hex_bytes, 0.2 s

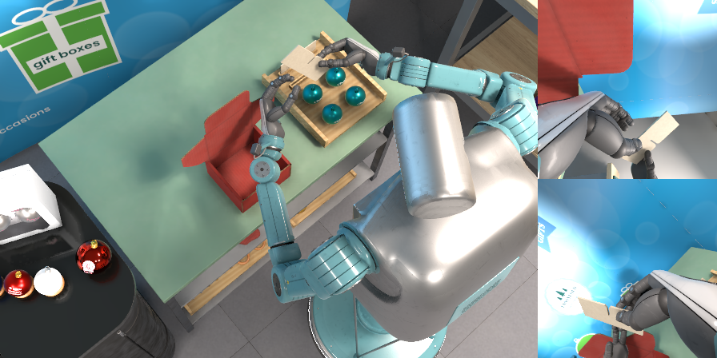R 127 1392 864, -94 -3 -34, -34 23 91, 0, tips 15 38 124, 24 51 125, 6 52 125. L 52 1427 817, 62 -60 51, 46 -25 -85, 26, tips 15 -26 125, 21 -67 126, 4 -67 125. Base. Camera 1736, 0 93 37, 100 0 0

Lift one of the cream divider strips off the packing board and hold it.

800800800800800800FEC800800800800800800800800800800800800800800800BA9800800800800800800800800800800800800
